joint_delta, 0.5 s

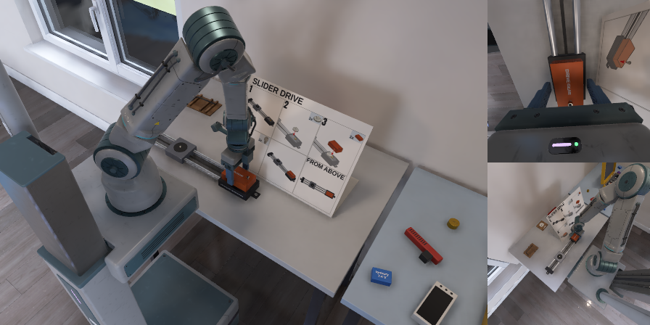R joints 63 34 39 141 -63 23 -58, 337 -147 61, 0 0 -100, 100 -1 0, 71. Torso joints 600. Base. Camera -325 -625 960, 57 39 -72, 57 -82 0

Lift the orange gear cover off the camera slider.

R487507485499484493516474 B500500500
